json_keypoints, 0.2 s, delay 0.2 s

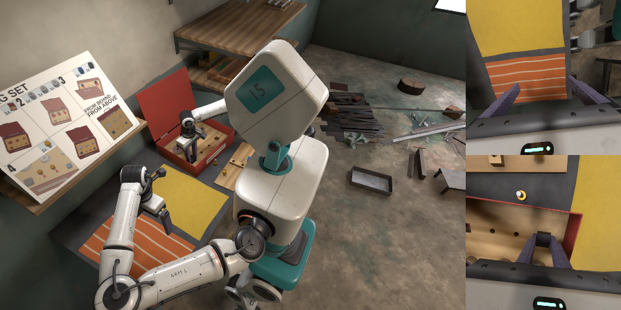R 539 -179 48, 0 1 -100, 13 99 1, 36. L 391 249 212, 0 0 -100, -100 0 0, 128. Base. Camera -41 510 1039, 30 -60 -74, -88 -47 3
{"right": {"points": [538.8, -179.9, 167.7, 535.4, -206.9, 47.5, 542.7, -151.7, 47.8]}, "left": {"points": [390.8, 249.0, 331.6, 316.6, 249.4, 211.7, 464.6, 249.4, 211.5]}, "base": [0.0, 0.0, 0.000]}

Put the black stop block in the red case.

{"right": {"points": [538.7, -180.0, 162.3, 536.1, -202.1, 42.2, 542.1, -156.7, 42.5]}, "left": {"points": [390.5, 249.1, 331.7, 316.3, 249.5, 211.8, 464.3, 249.5, 211.6]}, "base": [-0.1, 0.0, 0.000]}
